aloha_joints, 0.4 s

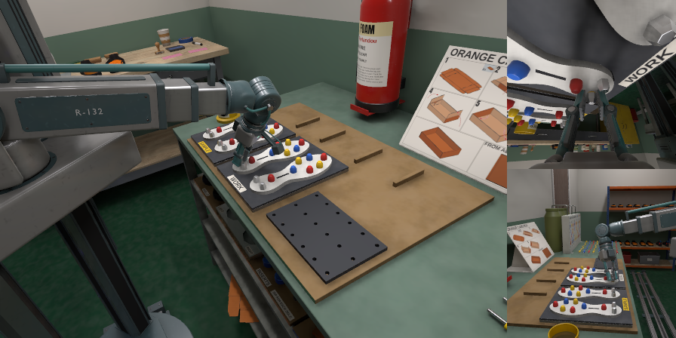R joints -53 78 49 49 24 -93 -124, 273 445 55, -46 5 -88, -10 -99 0, 20. Torso joints 706. Base. Camera 740 -208 525, -46 70 -54, 87 47 -12
[-0.922, 1.354, 0.049, 0.049, 0.413, -1.615, -2.156, 0.21, 0.706, 0.000, 0.000, 0.000]

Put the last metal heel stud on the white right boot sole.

[-0.952, 1.367, 0.042, 0.043, 0.348, -1.569, -2.127, 0.34, 0.706, 0.000, 0.000, 0.000]
